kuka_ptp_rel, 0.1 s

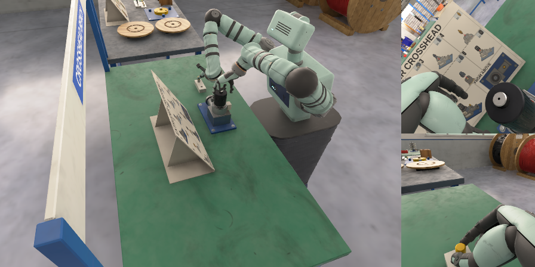R joints 127 65 -124 131 -142 135 3, 422 -339 58, 50 -50 -71, -71 -70 0, 5, tips 13 25 104, 13 50 106, 5 36 62. L joints 142 55 -90 124 -117 90 -112, 430 21 201, 0 0 -100, -99 11 0, 45, tips 20 -1 105, 11 -80 105, 5 -37 55. Torso joints 153. Base. Camera 799 833 849, -22 -67 -71, -95 30 1

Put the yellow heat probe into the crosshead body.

R: PTP_REL {A1 -0.06, A2 -0.01, A3 -0.02, A4 -0.03, A5 -0.03, A6 -0.04, A7 0.03}
R: GRIP(3.4)
R: SET_index({index_x 0.1, index_y -1.3, index_z -0.6})
L: PTP_REL {A1 1.73, A2 -0.72, A3 -1.36, A4 -0.93, A5 0.05, A6 4.33, A7 3.38}
L: GRIP(48.2)
L: SET_index({index_x 1.1, index_y 0.6, index_z 0.1})
L: SET_middle({middle_x 0.0, middle_y 0.4, middle_z 1.6})
